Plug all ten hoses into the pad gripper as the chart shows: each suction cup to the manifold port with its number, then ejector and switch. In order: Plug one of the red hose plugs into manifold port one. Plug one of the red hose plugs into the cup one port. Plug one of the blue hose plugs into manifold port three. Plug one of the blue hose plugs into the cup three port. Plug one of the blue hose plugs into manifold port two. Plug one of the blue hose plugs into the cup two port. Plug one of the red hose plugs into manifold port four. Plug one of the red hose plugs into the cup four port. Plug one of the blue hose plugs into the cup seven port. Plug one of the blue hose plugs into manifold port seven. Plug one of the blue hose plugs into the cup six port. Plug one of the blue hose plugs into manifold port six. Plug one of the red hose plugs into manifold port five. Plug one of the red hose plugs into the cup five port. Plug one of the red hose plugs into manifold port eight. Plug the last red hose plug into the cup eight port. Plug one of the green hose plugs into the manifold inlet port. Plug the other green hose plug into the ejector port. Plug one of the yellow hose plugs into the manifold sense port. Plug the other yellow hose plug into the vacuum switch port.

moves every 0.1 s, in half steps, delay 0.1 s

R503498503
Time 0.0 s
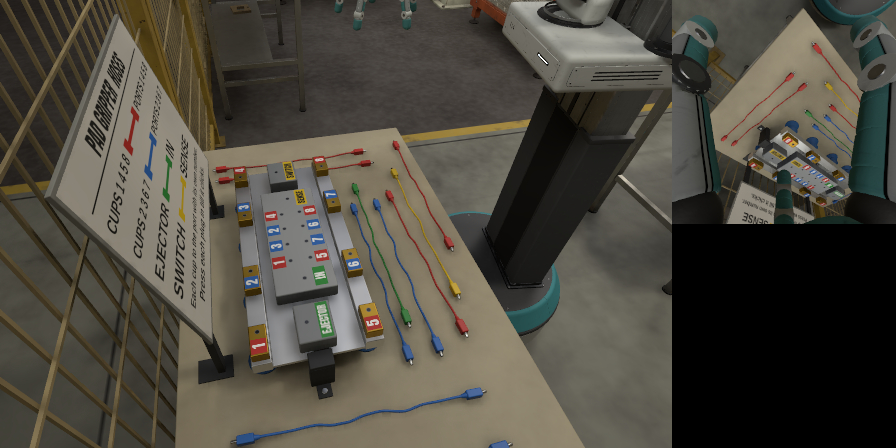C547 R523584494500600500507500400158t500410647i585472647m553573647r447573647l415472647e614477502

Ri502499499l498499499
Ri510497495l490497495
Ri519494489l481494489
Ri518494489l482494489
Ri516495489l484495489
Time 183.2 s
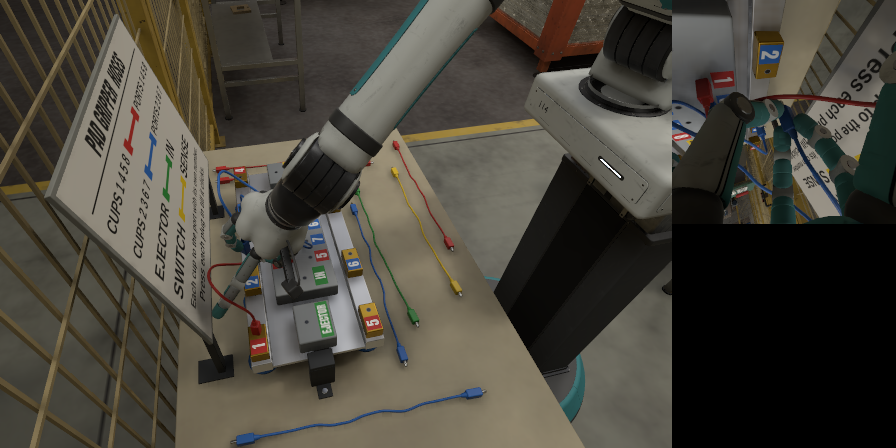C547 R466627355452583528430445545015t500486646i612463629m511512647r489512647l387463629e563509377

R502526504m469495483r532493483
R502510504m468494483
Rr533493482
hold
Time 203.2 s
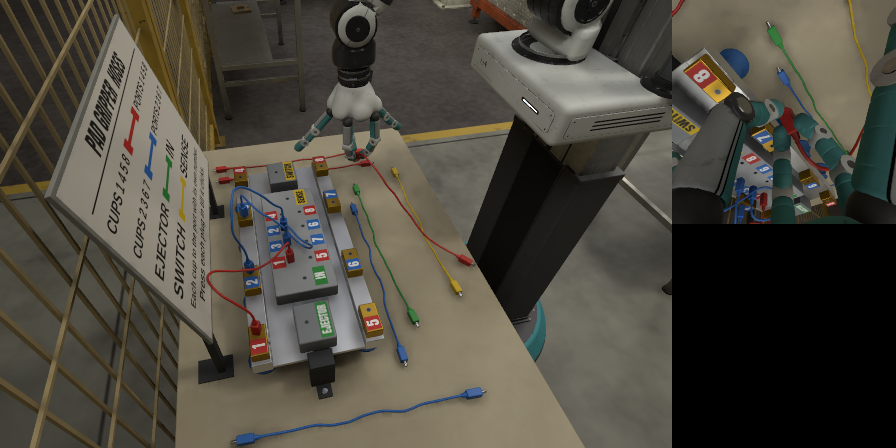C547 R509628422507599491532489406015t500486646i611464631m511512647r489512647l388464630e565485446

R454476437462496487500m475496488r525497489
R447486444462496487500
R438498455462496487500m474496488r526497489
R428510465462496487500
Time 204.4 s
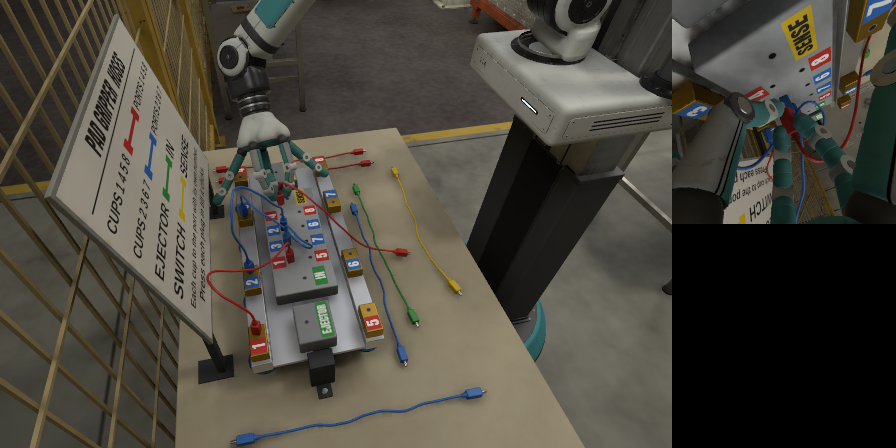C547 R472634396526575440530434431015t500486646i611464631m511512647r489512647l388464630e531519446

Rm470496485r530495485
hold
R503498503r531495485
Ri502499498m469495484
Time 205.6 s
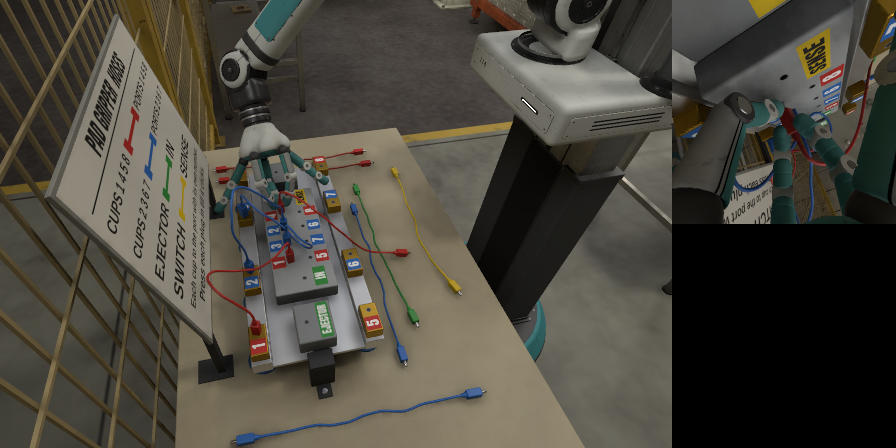C547 R472639396526575439530434431015t500486646i613463629m511512647r489512647l388464630e530522446

R503510503
Rr534494481
R504506501m465494481r535494481
hold
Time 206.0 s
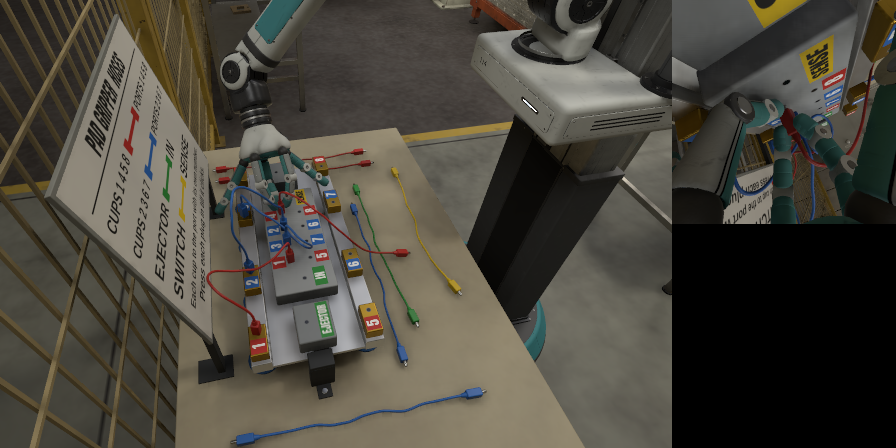C547 R472640396526575439530434431015t500486646i613463629m511512647r489512647l388464630e529523446

Rr535494480
Rm464494480r536494480
R504508501
R506510499
R506514499m463494479r537494479
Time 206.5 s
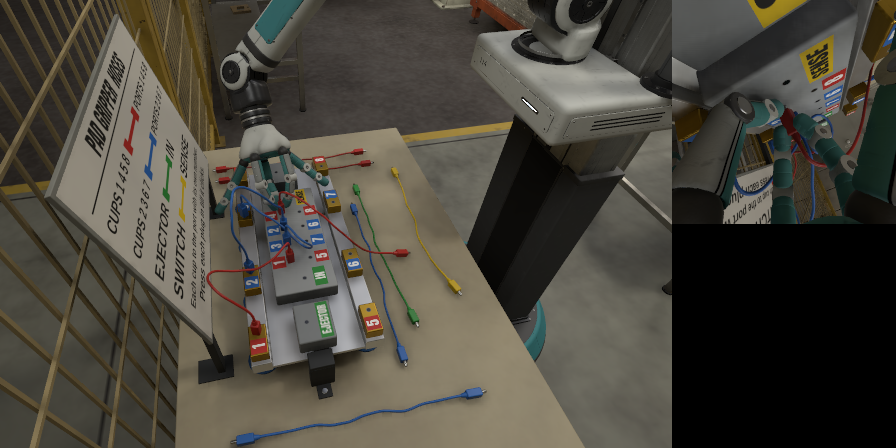C547 R472640396525575439530433431015t500486646i613463629m511512647r489512647l388464630e529523446

R508520499
R508522499t500499501r537493479
R508524499t500498501m463493478
R506518499t500494503r537493478
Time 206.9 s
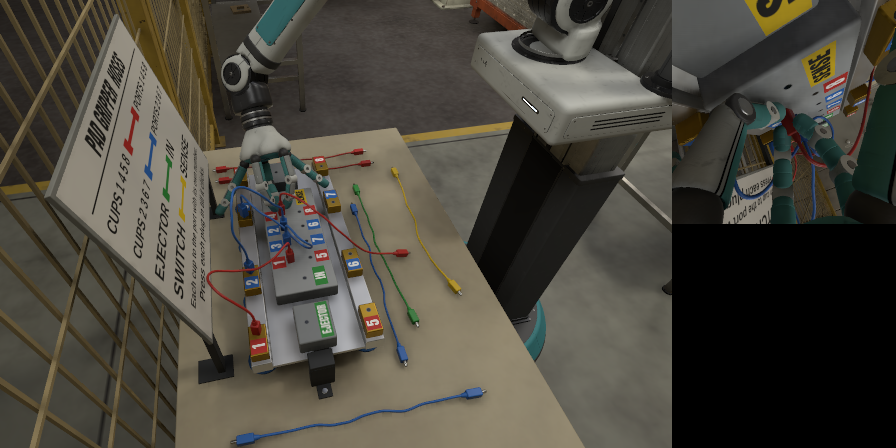C547 R472641396525575438530433432012t500490644i613463629m511512647r489512647l388464630e529524446

R507518501t500492504
R506514502t500491505r538492478
R506506499t500490505m463492478
R506500499t500489505r538492477
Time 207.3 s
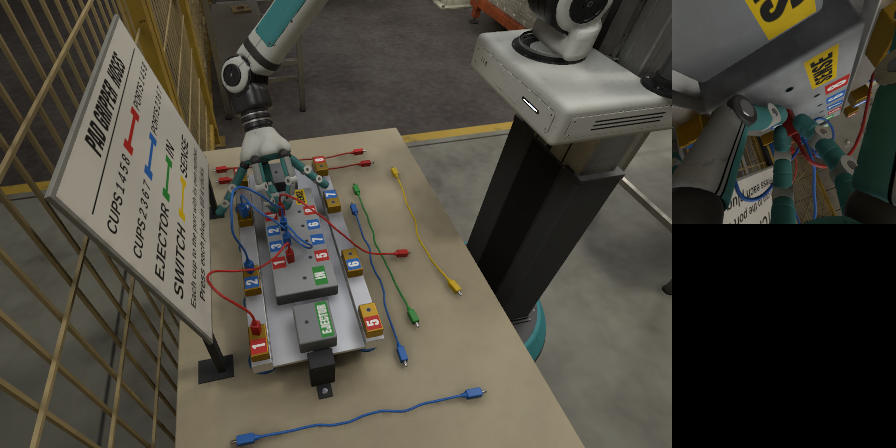C547 R472641396525574438530433432012t500491644i613463629m511512647r489512647l388464630e529524446

Rt500488505m462492477r538492477
Rt500488505r538492477
Rt500487505
Rt500487506r538492477
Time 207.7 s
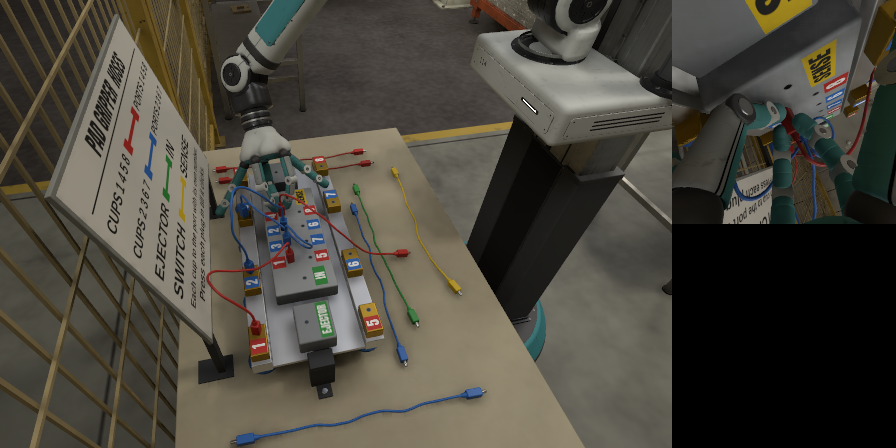C547 R472641396525575439530434431012t500489645i613463629m511511647r489511647l388464630e529524446

R503502503t500494503m484498494r516498494l499500499
Rt500497502i499500501m493500498r507500498
R500502503m496500499r504500499l500500499
Ri498501502m496500499l500500499
Rm496500499r504500499l498499498
Rt500493502i499500500m498502499r502503499
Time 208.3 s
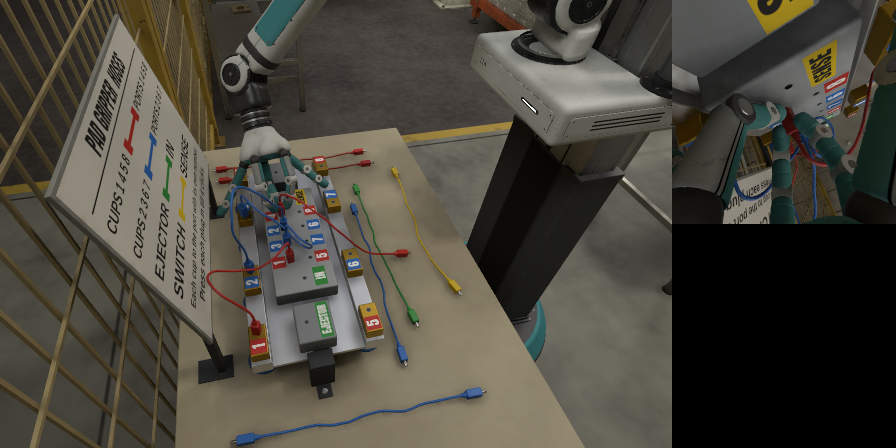C547 R472641396526575439530434431014t500489644i612463630m513512647r488512647l391465633e529524446

Rt500489502i501500499m500506499r500506499
Rt500488502m501507499r499507499l496499496
Rt500487504m500507500l497499497
R503500503t500486505m500505500r499505500l497499497
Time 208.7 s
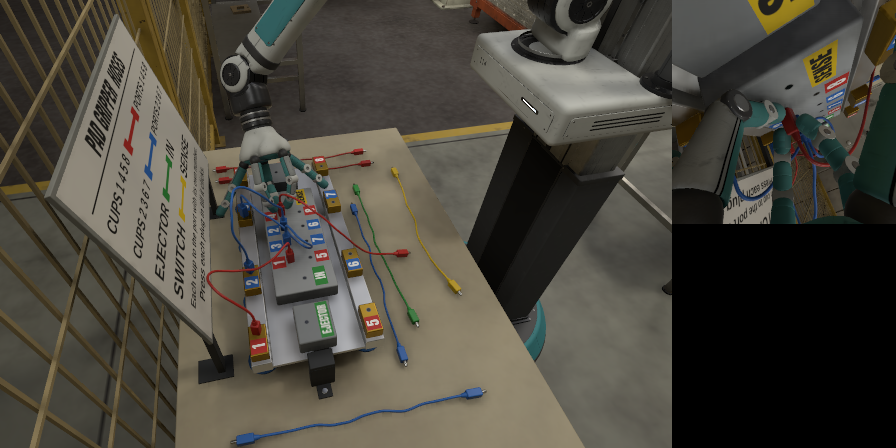C547 R472641396526575439530434431020t500487643i612464630m514515647r487515646l389464631e529524446

Rt500485506m499504500
Rt500483506r500501500
Rt500482506r500499500
Rt500481507
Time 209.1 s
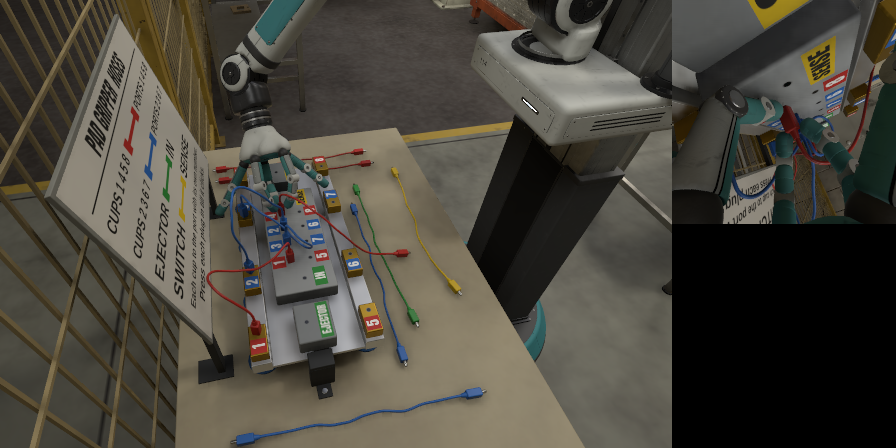C547 R472640396525575439530434431027t500484643i613464629m514520647r486520646l389464631e529523446

Rt500477507m502501500r499501500
R502502504t500476507
R502496504t500474507m502500500
R502490504t500474507
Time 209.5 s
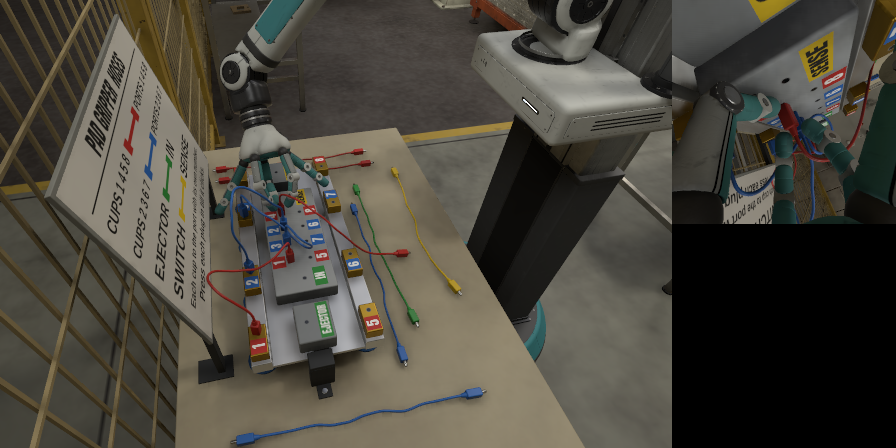C547 R472639396525575439530434431032t500479644i613464629m515521647r485520646l389464631e529523446

R502478507
R501460511t500480506
R496444517t500486504
R492434522t500502500
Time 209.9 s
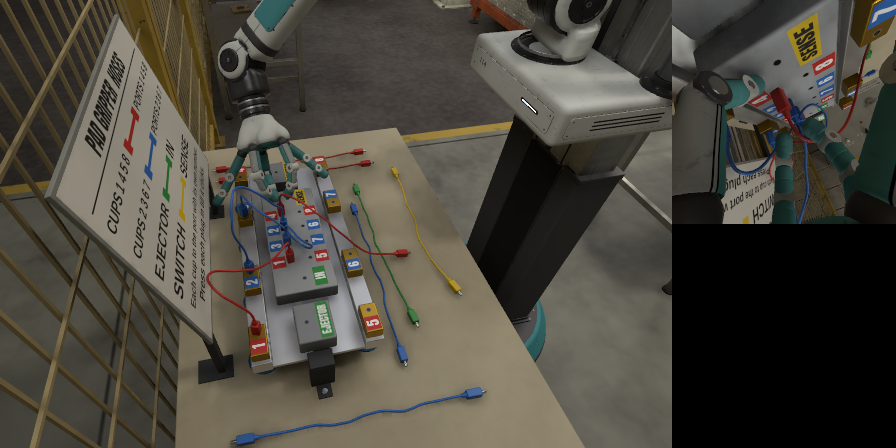C547 R471633397525575439529434431047t500456650i613464629m516521647r485520646l388464630e531520446

R493432525t500516497
R493434525t500517496
R494446521t500512497
R497470513t500506498
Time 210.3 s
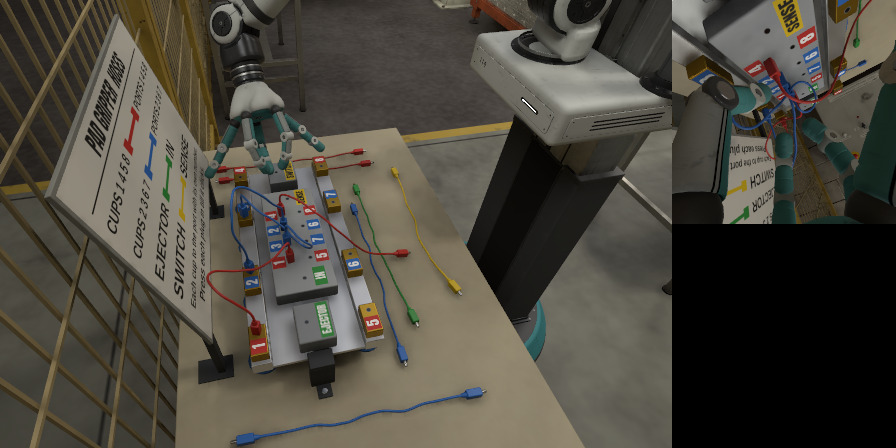C547 R469619402525575439530434431038t500470648i613464629m516521647r485520646l388464630e535513449

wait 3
R502498501
hold
R503498500
hold
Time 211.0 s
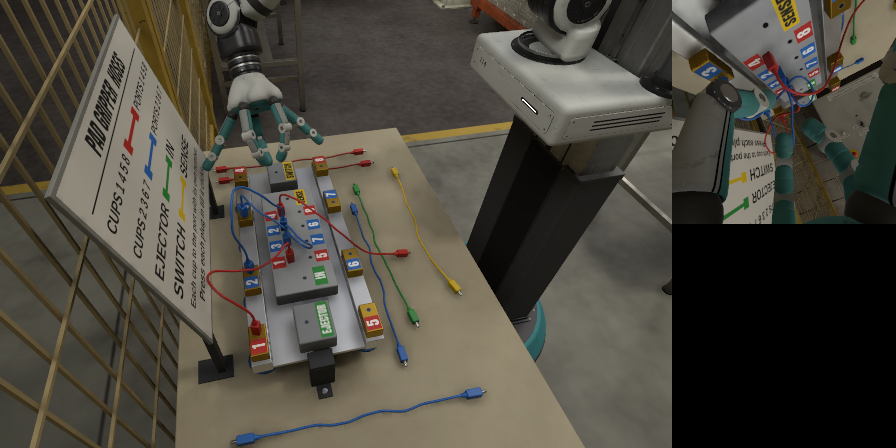C547 R469617403526575439530434431036t500474646i613464629m516521647r485520646l388464630e536511450

hold
hold
R507498501503502500500t500497500m501502500r498503500
R514496499506506499500
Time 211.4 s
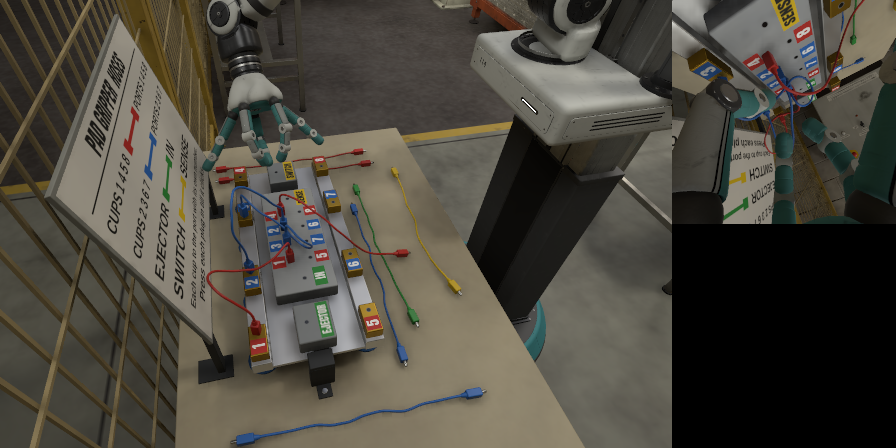C547 R469617402526575439529434431036t500474646i613464629m516521647r485521646l388464630e536511450

R528496494511512496500
R539496493516518493500
R546494491520524491500
R552494490523526490500
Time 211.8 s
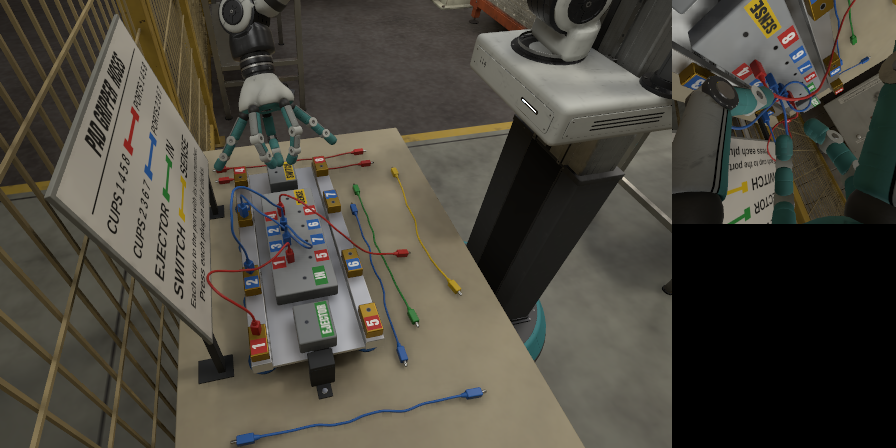C547 R475617401522580444519440422041t500471647i613464629m517523647r483523646l388464630e540506448

R554494490523526490500
R554494487523526490500
R553494489524526489500
R553494489524526489500
